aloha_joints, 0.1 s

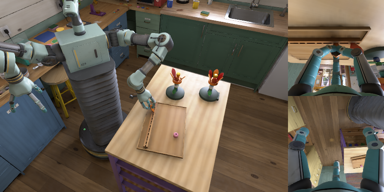R joints -16 128 30 112 -85 102 94, 377 -353 346, 0 0 -100, 0 100 0, 142, tips 0 -82 147, 71 41 147, -71 41 147. L joints 106 34 -130 121 -140 90 -126, 474 247 68, 28 32 -91, -95 24 -21, 1, tips 0 8 146, 6 -2 146, -10 -5 147. Torso joints 406. Base. Camera 1126 -170 991, -60 34 -73, 49 87 0
[1.845, 0.591, -2.266, 2.116, -2.444, 1.564, -2.207, 0.01, 0.000, 0.008, 0.146, 0.006, -0.002, 0.146, -0.010, -0.005, 0.147, -0.285, 2.235, 0.530, 1.947, -1.479, 1.785, 1.637, 1.00, 0.000, -0.082, 0.147, 0.071, 0.041, 0.147, -0.071, 0.041, 0.147, 0.406, 0.000, 0.000, 0.000]

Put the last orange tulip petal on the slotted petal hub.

[1.853, 0.593, -2.264, 2.119, -2.437, 1.567, -2.212, 0.05, 0.000, -0.005, 0.138, -0.012, 0.007, 0.132, 0.012, 0.007, 0.132, -0.284, 2.235, 0.530, 1.947, -1.479, 1.785, 1.637, 1.00, 0.000, -0.082, 0.147, 0.071, 0.041, 0.147, -0.071, 0.041, 0.147, 0.406, 0.000, 0.000, 0.000]
